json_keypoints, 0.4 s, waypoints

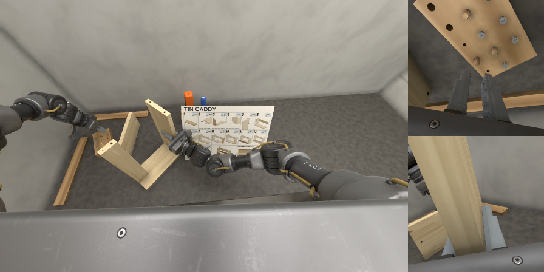R 512 165 182, 64 77 -1, 77 -64 -1, 18. L 594 540 89, 24 -11 -96, 42 91 0, 17. Base. Camera 119 -2 764, 53 -2 -85, -3 -100 0
{"right": {"points": [435.4, 72.9, 183.3, 497.7, 177.1, 182.6, 526.8, 152.9, 182.3]}, "left": {"points": [565.3, 552.7, 204.8, 601.8, 556.6, 89.1, 586.3, 523.0, 89.0]}, "base": [0.0, 0.0, 0.000]}

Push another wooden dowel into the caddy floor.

{"right": {"points": [434.4, 72.5, 182.5, 503.6, 171.0, 182.7, 519.0, 158.2, 182.2]}, "left": {"points": [565.0, 552.3, 174.0, 601.4, 556.1, 58.2, 586.0, 522.6, 58.1]}, "base": [-0.1, 0.0, 0.000]}
